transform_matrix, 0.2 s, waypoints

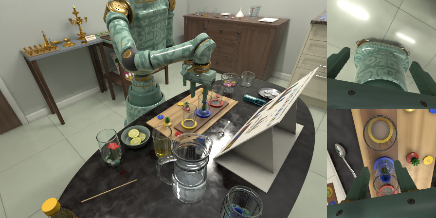R 578 -336 885, 0 0 -100, -99 11 0, 45. L 341 71 722, 0 0 -100, 0 -100 0, 110. Base. Camera 820 -968 1300, -46 68 -58, 85 53 -5
right matrix: -0.109 -0.994 -0.003 0.578 -0.994 0.109 0.004 -0.336 -0.004 0.003 -1.000 0.885; gripper: 0.045
left matrix: 1.000 0.000 -0.001 0.341 0.000 -1.000 0.000 0.071 -0.001 0.000 -1.000 0.722; gripper: 0.110
base: 0.000 0.000 0.000

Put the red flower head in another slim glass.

right matrix: -0.057 -0.998 -0.003 0.572 -0.998 0.057 0.004 -0.386 -0.004 0.003 -1.000 0.884; gripper: 0.048
left matrix: 1.000 0.000 0.000 0.341 0.000 -1.000 0.000 0.071 0.000 0.000 -1.000 0.722
